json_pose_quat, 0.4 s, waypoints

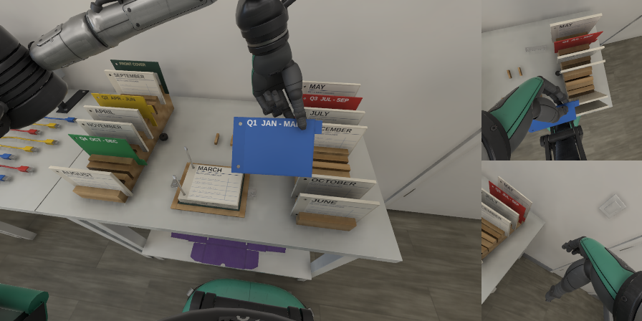R 404 -404 258, 1 1 -100, 100 0 1, 96, tips 15 -12 123, 21 106 124, 4 106 125, -13 107 122, -28 104 102. L 422 -54 217, -59 -47 -65, -71 -8 70, 0, tips 15 -41 124, 24 -53 125, 7 -53 125, -10 -42 56, -22 -42 51. Base. Head 8 45. Camera 144 11 463, 59 10 -80, 14 -99 -2
{"right": {"position": [0.404, -0.404, 0.258], "rotation": [0.001, -0.705, -0.709, -0.008], "gripper": 0.096, "thumb": [0.015, -0.012, 0.123], "index": [0.021, 0.106, 0.124], "middle": [0.004, 0.106, 0.125], "ring": [-0.013, 0.107, 0.122], "little": [-0.028, 0.104, 0.102]}, "left": {"position": [0.422, -0.054, 0.217], "rotation": [0.405, 0.728, -0.544, -0.106], "gripper": 0.000, "thumb": [0.015, -0.041, 0.124], "index": [0.024, -0.053, 0.125], "middle": [0.007, -0.053, 0.125], "ring": [-0.010, -0.042, 0.056], "little": [-0.022, -0.042, 0.051]}, "base": [0.000, 0.000, 0.000], "head": [0.139, 0.785]}

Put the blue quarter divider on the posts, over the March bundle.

{"left": {"position": [0.425, 0.001, 0.195], "rotation": [0.487, 0.702, -0.473, -0.216], "thumb": [0.016, -0.053, 0.119], "index": [0.022, -0.048, 0.123], "middle": [0.006, -0.045, 0.121], "little": [-0.021, -0.041, 0.052]}, "head": [0.140, 0.784]}
